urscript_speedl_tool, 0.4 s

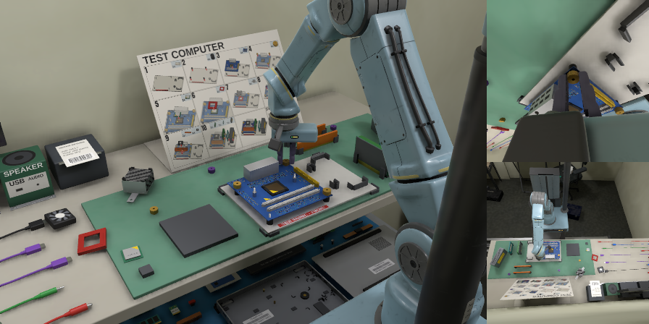R 83 574 1002, 0 100 0, 100 0 -5, 16. Base. Camera 625, -1 50 86, 100 2 0

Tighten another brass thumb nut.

speedl(in_tool([0.011, 0.003, 0.000, 0.00, -0.01, 1.22]), a=5)
rq_move(223)
set_base([0.000, 0.000, 0.000])
